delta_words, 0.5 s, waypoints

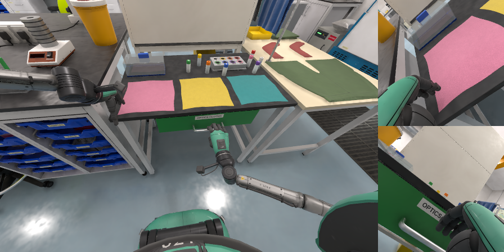R 115 505 354, -10 65 76, -8 -76 64, 34, tips 15 22 124, 21 71 126, 4 71 125, -12 72 122, -28 77 109. L -279 376 368, 0 100 0, 14 0 -99, 96, tips 15 12 123, 21 -106 124, 4 -106 125, -13 -107 122, -28 -104 102. Base. Head -8 42. Camera 1249, 2 78 62, 100 -2 0

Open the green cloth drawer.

R left 5 down 28 away 38 close 2t500502500i500499500m500499500r500499500l501496500 L right 0
